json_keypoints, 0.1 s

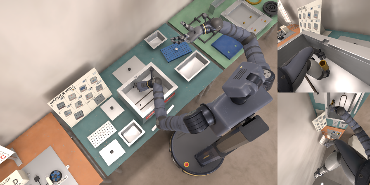R 534 30 672, 39 82 42, -6 48 -88, 96, tips 15 -12 123, 23 106 124, 6 106 125, -10 40 66, -21 39 60. L 603 263 88, 34 -7 -94, -34 -94 -5, 44, tips 15 -17 124, 23 -76 125, 6 -77 125, -10 -41 66, -21 -39 60. Base. Camera -76 589 1737, 35 -16 -92, -51 -86 -5
{"right": {"points": [487.8, -68.1, 621.7, 537.6, 2.3, 723.3, 531.2, 57.9, 621.7], "thumb": [15.1, -12.3, 123.0], "index": [23.2, 105.5, 124.3], "middle": [5.9, 106.3, 125.3], "ring": [-10.0, 40.0, 66.0], "little": [-21.3, 38.6, 60.2]}, "left": {"points": [562.1, 271.4, 200.5, 591.7, 232.9, 86.2, 613.6, 292.9, 89.6], "thumb": [15.2, -17.2, 124.0], "index": [23.2, -75.6, 124.9], "middle": [6.4, -76.6, 124.9], "ring": [-9.9, -40.6, 66.1], "little": [-21.0, -39.0, 59.5]}, "base": [0.0, 0.0, 0.000]}

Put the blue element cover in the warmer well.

{"right": {"points": [492.5, -63.0, 624.3, 553.9, -4.7, 727.2, 536.3, 62.5, 634.3], "thumb": [14.9, -12.0, 123.1], "index": [22.6, 105.6, 124.3], "middle": [5.4, 106.3, 125.3], "ring": [-10.1, 40.1, 65.9], "little": [-21.1, 38.5, 60.2]}, "left": {"thumb": [15.4, -17.3, 124.0], "index": [23.1, -75.0, 124.8], "middle": [6.5, -77.2, 124.7], "ring": [-9.9, -40.6, 66.3], "little": [-21.6, -39.0, 59.6]}}
